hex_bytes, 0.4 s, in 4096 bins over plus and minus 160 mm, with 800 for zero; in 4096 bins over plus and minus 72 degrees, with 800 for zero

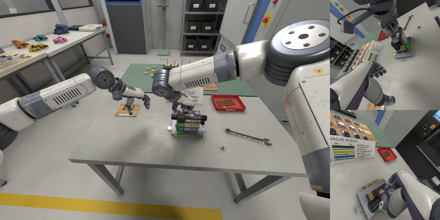R 80 413 427, 0 100 0, 89 0 45, 5, tips 17 32 106, 19 60 108, 7 43 64, -10 41 57, -21 40 52. L -125 404 439, 0 100 0, -85 0 -53, 71, tips 15 -4 125, 21 -89 126, 4 -89 126, -12 -90 122, -28 -92 108. Base. Head -2 43. Camera 534, 0 68 73, 100 0 0

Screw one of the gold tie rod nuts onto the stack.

7FD8007FB8007FA8C4FFF8027EF80980080080080080D7FB7F480B7F67FA8107FF800800800800800800425800800800800800800800800800800800800800800800800800800800800
